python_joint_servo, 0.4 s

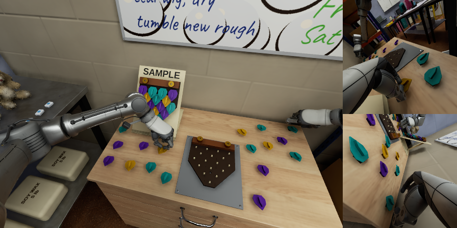R joints 69 66 -126 53 30 48 19, 727 -527 47, 50 -4 -86, 19 98 7, 27, tips 15 20 123, 16 81 124, 7 47 80, -11 44 71. L joints 49 43 -55 101 96 -68 -51, 553 81 33, -6 -4 -100, 28 96 -6, 0, tips 18 -41 122, 19 -59 123, 7 -47 75, -11 -44 67. Torso joints 733. Base. Camera 139 6 636, 72 7 -69, 9 -100 0
right.servo_j([1.206, 1.147, -2.200, 0.930, 0.527, 0.836, 0.329])
right.gripper.move(0.027)
right.move_thumb(0.015, 0.020, 0.123)
right.move_index(0.016, 0.081, 0.124)
right.move_middle(0.007, 0.047, 0.080)
right.move_ring(-0.011, 0.044, 0.071)
left.servo_j([0.864, 0.746, -0.968, 1.765, 1.681, -1.180, -0.883])
left.gripper.move(0.000)
left.move_thumb(0.018, -0.041, 0.122)
left.move_index(0.019, -0.059, 0.123)
left.move_middle(0.007, -0.047, 0.075)
left.move_ring(-0.011, -0.044, 0.067)
torso.move(0.733)
base.move(0.000, 0.000, 0.000)

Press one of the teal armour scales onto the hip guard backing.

right.servo_j([1.204, 1.144, -2.200, 0.925, 0.529, 0.839, 0.329])
right.gripper.move(0.015)
right.move_thumb(0.016, 0.027, 0.122)
right.move_index(0.018, 0.069, 0.123)
right.move_middle(0.006, 0.047, 0.079)
right.move_ring(-0.011, 0.043, 0.071)
left.servo_j([0.906, 0.739, -0.977, 1.929, 1.601, -1.162, -0.630])
left.move_thumb(0.021, -0.065, 0.111)
left.move_index(0.024, -0.037, 0.109)
left.move_middle(0.007, -0.047, 0.070)
left.move_ring(-0.011, -0.045, 0.063)
